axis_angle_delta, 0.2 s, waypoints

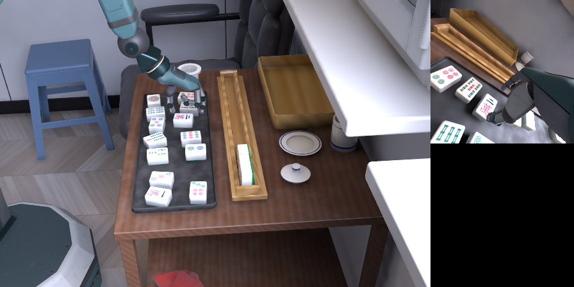R 616 132 61, -1 6 -100, 99 12 0, 41, tips 15 8 124, 15 85 125, 6 43 74. Camera 930 -972 779, -17 79 -59, 98 19 -3

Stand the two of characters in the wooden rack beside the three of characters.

position: -1.4 1.4 -0.7; rotation: 0.93 0.36 0.05 0.4; gripper: 4.1; thumb: 0.0 -0.1 -0.1; index: 0.0 0.1 0.0; middle: 0.0 0.0 0.0
